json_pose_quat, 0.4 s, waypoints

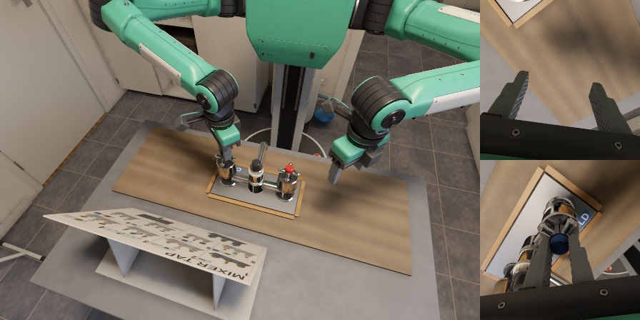R 581 -91 156, 0 -1 -100, -70 -71 0, 20. L 590 218 200, 0 0 -100, -72 70 0, 70. Base. Camera 993 107 730, -56 -21 -80, -30 95 -4
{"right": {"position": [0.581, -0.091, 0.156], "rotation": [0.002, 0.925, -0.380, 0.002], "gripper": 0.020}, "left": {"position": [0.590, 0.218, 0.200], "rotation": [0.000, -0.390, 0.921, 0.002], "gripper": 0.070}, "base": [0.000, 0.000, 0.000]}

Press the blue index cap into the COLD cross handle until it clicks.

{"right": {"position": [0.582, -0.091, 0.156], "rotation": [0.003, 0.925, -0.380, 0.001], "gripper": 0.035}, "left": {"rotation": [0.000, -0.383, 0.924, 0.002]}, "base": [0.000, 0.000, -0.001]}
